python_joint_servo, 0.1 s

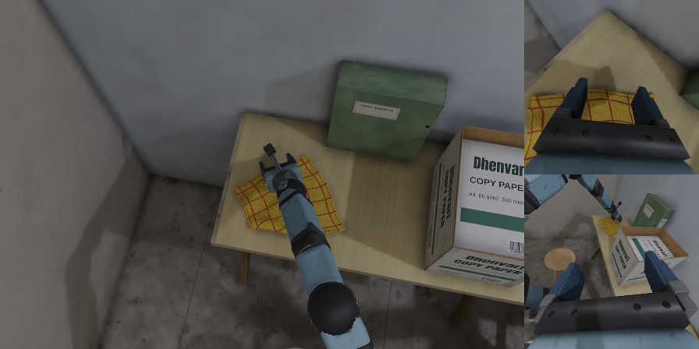R joints 72 18 -24 133 -105 82 4, 385 -52 408, 33 91 -26, 89 -21 40, 94. L joints -57 147 -7 66 -73 5 63, 767 718 61, 67 37 -65, 49 -87 1, 70. Torso joints 87. Camera 205 585 1459, 35 11 -93, 20 -98 -4
right.servo_j([1.253, 0.315, -0.418, 2.323, -1.829, 1.438, 0.063])
right.gripper.move(0.094)
left.servo_j([-0.994, 2.558, -0.125, 1.160, -1.276, 0.083, 1.093])
left.gripper.move(0.070)
torso.move(0.087)

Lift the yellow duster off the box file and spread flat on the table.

right.servo_j([1.256, 0.314, -0.418, 2.320, -1.828, 1.439, 0.063])
left.servo_j([-1.021, 2.559, -0.123, 1.158, -1.656, 0.103, 1.507])
torso.move(0.086)
